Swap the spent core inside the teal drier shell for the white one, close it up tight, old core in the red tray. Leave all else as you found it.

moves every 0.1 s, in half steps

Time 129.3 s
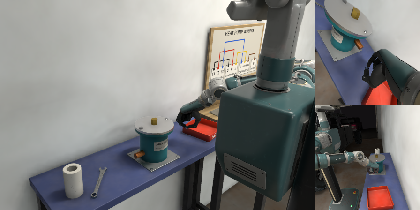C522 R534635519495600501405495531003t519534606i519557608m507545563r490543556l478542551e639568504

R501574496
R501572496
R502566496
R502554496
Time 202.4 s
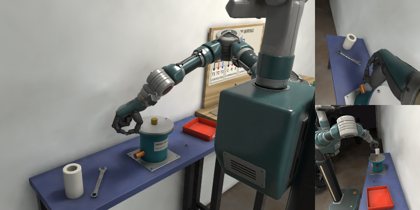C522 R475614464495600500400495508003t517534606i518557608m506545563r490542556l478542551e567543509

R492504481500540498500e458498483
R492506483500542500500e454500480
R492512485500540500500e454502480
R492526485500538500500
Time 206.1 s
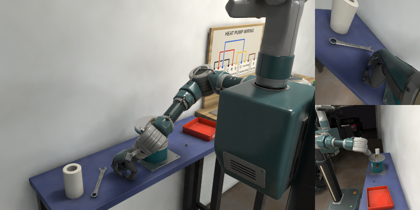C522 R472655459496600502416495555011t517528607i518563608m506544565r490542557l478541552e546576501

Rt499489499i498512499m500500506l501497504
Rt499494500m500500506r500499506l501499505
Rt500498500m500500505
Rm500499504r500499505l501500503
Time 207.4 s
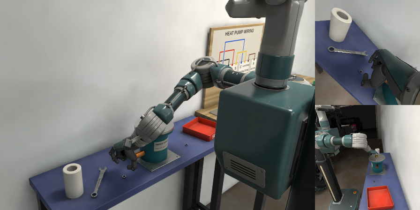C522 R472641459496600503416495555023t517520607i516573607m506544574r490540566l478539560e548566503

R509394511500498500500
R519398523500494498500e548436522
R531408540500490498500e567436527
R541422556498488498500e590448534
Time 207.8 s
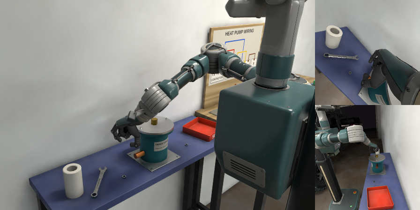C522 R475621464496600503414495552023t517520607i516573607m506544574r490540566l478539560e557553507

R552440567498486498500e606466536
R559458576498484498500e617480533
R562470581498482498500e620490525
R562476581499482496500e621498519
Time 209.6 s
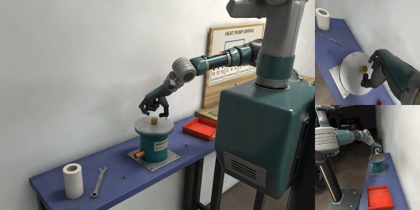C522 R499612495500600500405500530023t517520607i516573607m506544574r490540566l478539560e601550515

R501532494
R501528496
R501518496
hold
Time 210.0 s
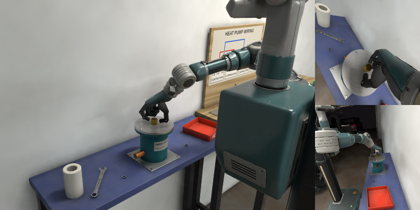C522 R499616495500600500405500530023t517520607i516573607m506544574r490540566l478539560e600553516

hold
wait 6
Rt501505500i501495501
hold
Ri500495500
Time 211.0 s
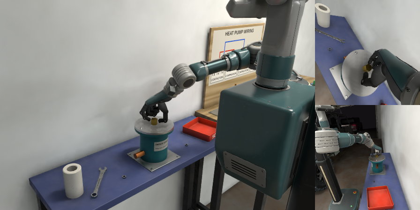C522 R499616495500600500405500530017t517524607i517569608m506544574r490540566l478539560e600553516

R501500496t500502500i500495500
Ri501495500
Rt500502500i501495500
Rt500503500i500499500
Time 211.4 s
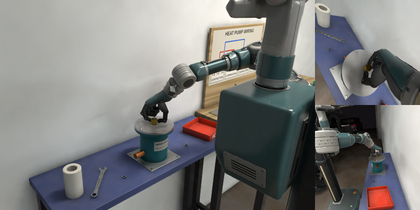C522 R499616495500600500405500530012t517527607i518564608m506544574r490540566l478539560e600553516

Rt500504500
Rt500504500
hold
Rt501506497i502491496m500500499r500500498l501500499
Rt502514492i504483491m500500497r500500497l501500497
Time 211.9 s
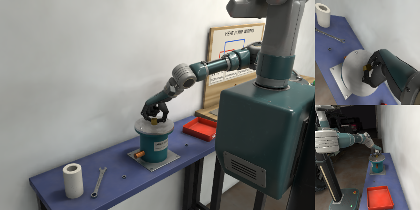C522 R499616495500600500405500530009t518530606i518564608m506544573r490540565l479539559e600553516

Rt503521488i505478486m500500497r500500497
Rm500500497r500500497l501500497
R501496496t502522488i502478486m500500497r500500497
R498492498m500500497r500500497l501500498
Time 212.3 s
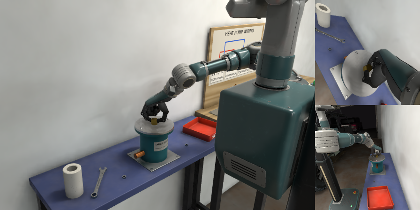C522 R499616495500600500405500530008t517531607i518564608m506544569r490540561l479539555e600553516

R498480498m500500497r500500497l500500498
R498464498m500500497l500500498
R500450502t503522486m500500497r500501497l500501498e509474495
R504444513500496502500
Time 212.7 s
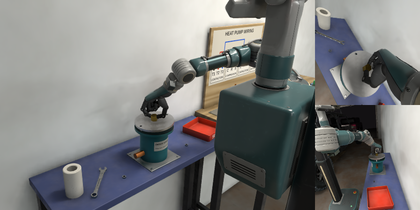C522 R499611495501600500405500530008t518531607i518563609m506544565r490540558l479540553e600551515

R515452540500488502500m500501498l500501499
R527474572500478502500
R534488595502470500500m500501498r500501499l500501499
R537496604502466500500
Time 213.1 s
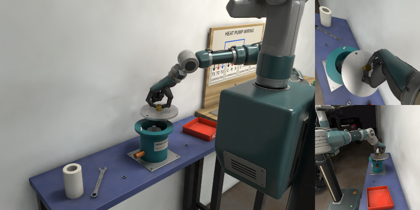C522 R504606510500600500401500514009t518531608i518563609m506545563r490541557l478541552e610551514

R537496606502464500500
R539502606500464500500r499501499
R537504604502464500500e506520501
R536512593502466500500
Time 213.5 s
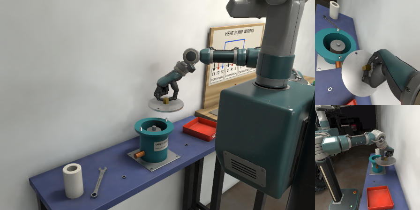C522 R511608532500600500401500490009t518531608i518563609m506545563r490542556l478541551e614557514

R528528568502474500500
R516548534500486500500
R505564509
R500566498502498500500
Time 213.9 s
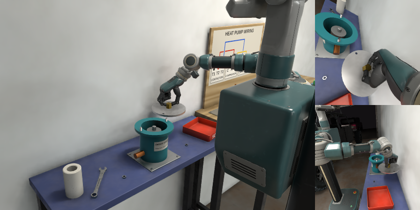C522 R514618540500600499402500481009t518531608i518563609m506545563r490542556l478541551e613562515

R501566496e490524503
R501566496e490520503
R503566494
R503566494
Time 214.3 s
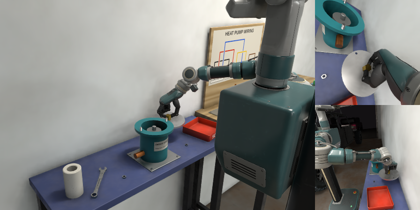C522 R514633539500600500402499480009t518531608i518563609m506545563r490542556l478541551e611566515

R502564496
R500564498
R501560496
R501552496
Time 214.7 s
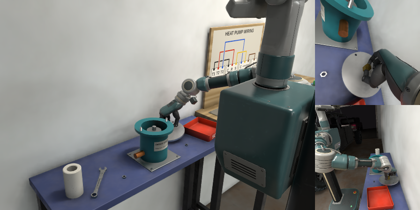C522 R514646539499600500402499480008t518531606i517564610m506545563r490542556l478541551e609573515

R501536496t501521487i505477483r500501499e488516500
R502520496
R501498496502500500500
hold
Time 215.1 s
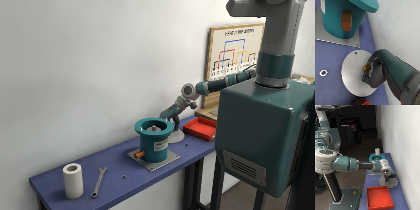C522 R514651539500600500402500480009t518531607i519563609m506545563r490543556l478541551e608574515

hold
hold
hold
R500498498
R500502498
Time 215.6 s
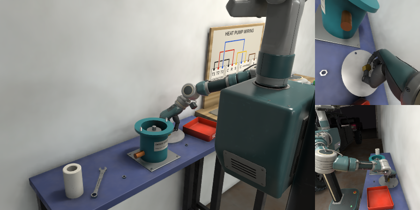C522 R514651539500600500402500480009t518531607i519563609m506545563r490543556l478541551e608574515

R501506496
R501494496
R501494496
hold
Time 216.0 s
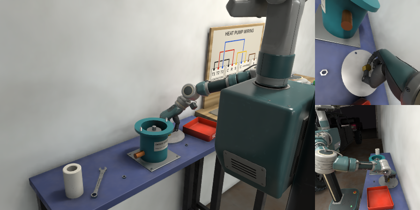C522 R514651539500600500402500480009t518531607i519563609m506545563r490543556l478541551e608575515

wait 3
Rt501521488i503479486
R498498498t500511495i501489494
Rt500499500i499500500
Ri500501500
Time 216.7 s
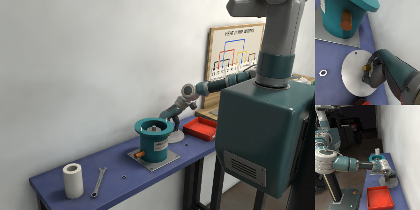C522 R514651539499600500402499480009t518530607i518563609m506545563r490543556l478541551e608575515

R501498496t501498500i501502500
Rt500498500i500502500
Rt500497500i500503500
Rt499492500i499508499m500499505r500499502l501498502
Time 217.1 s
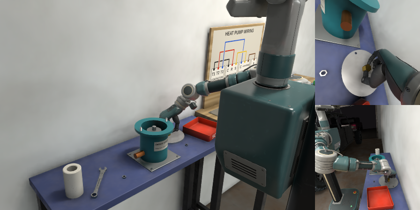C522 R514651539499600500402500480014t518527607i518566609m506545563r490543556l478541551e608575515

Rt498492499i498508499m500498507r500498506l500498505
Rm500498508r500499504l500498505
Rt499499499m500500506r500499507l500500502
Rm500501504l501500502
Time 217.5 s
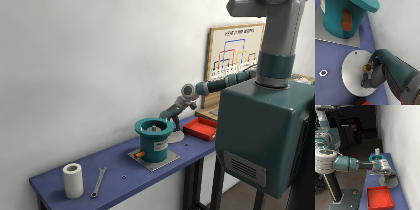C522 R514651539500600500402500480024t516520606i517574608m506543571r490541562l478539556e608575515

hold
R500498498m500500501r500500502
Rm500500501l500500502
R500496498
R501494496l500500502
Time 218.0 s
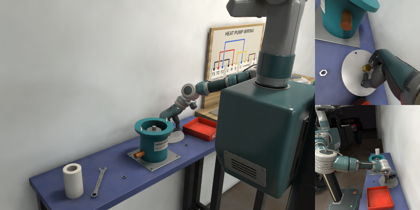C522 R514651539500600500402500480024t516520606i516574608m506544574r490540566l478539559e608575515

R501488496
R501480496
R498472498
R498466498
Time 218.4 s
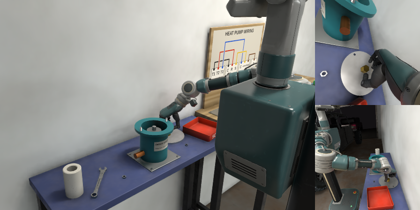C522 R514647539500600500402500480024t516520606i516574608m506544574r490540566l478539560e609573515

R500472498
R500484498
hold
hold
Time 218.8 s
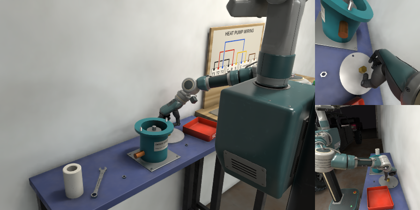C522 R514644539500600501402500480024t516520606i516574608m506544574r490540566l478539560e609572515

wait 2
Rt501498505i500504506m499500505
Rt501489514i501514515m499503524
Rt502478517i502525515m499526543
Rt498472510i504525507m500550541
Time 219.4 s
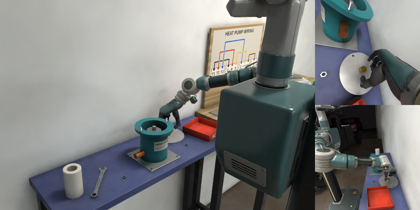C522 R514644539500600500402500480047t518508621i517591623m505549602r490540566l478539560e609572515

Rt498480503i506512502m500557524
Rt498491499i505504500m502534506
Rt499497499i503501500m501516500
hold
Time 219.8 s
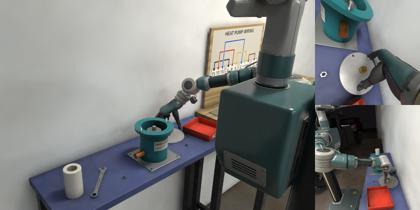C522 R514644539500600500402500480096t516489623i523603625m506603625r490540566l478539560e609572515

Rm500503500
Rt500499500
R500494498t500508501i500498500m500497500e502508500
R500480498t500514501i500492500m500491500
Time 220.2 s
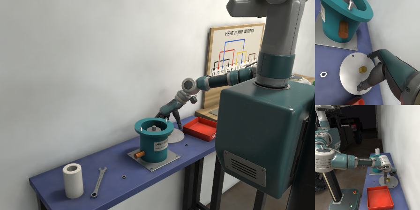C522 R514644539500600501402500480096t515490624i523602625m506605625r490540566l478539560e609572515

R500460498t500515501i501490500m500488500
R498436498500500500500t500513500i501492499m500488500
R499424496t500513500i500491499m500488500
R497412494t500513500i500489500m500488500
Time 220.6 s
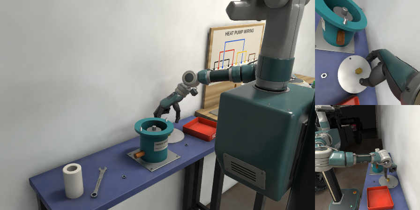C522 R514633539500600500402500480066t515509624i524590625m506590625r490540566l478539560e611569515

R495408489500502500500t500513500i500488500m500488500
R493412479498506500500t500510500i500488500m500488500e508464497
R488418468498510500500t500509500i500488500m500488500e508464497
R481432447500516500500t500498500i500498500m500498500e506466497
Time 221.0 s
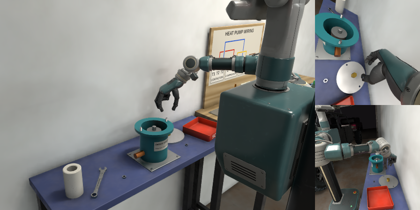C522 R513616536500600500401500484036t515523624i524574625m506574625r490540566l478539560e613562514

R475450428500522500500t501509498i499495499m500495499r500500499l501500499e511474495
R471468414500526500500t500501500i500497500m500497500r500500499l501500500e504474497
R467476409498530500500t500503500i500496500m500495500r500501500e492472499
R465480407498530500500t500501500i500499500m500499500r500500501
